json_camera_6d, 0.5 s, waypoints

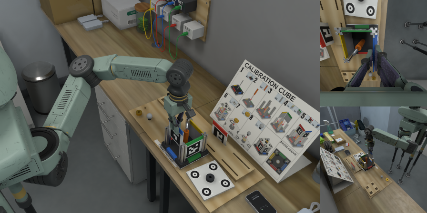R 59 76 1102, -1 74 68, -85 35 -40, 3. Base. Camera 985, 1 -73 -68
{"arm": {"position": [0.059, 0.076, 1.102], "rotation": [0.532, 0.576, -0.620, -0.847, 0.353, -0.399], "gripper": 0.003}, "base": [0.000, 0.000, 0.000]}

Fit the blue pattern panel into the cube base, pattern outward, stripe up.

{"arm": {"position": [0.059, 0.116, 1.140], "rotation": [0.525, 0.579, -0.624, -0.851, 0.348, -0.393], "gripper": 0.000}, "base": [0.000, 0.000, 0.000]}
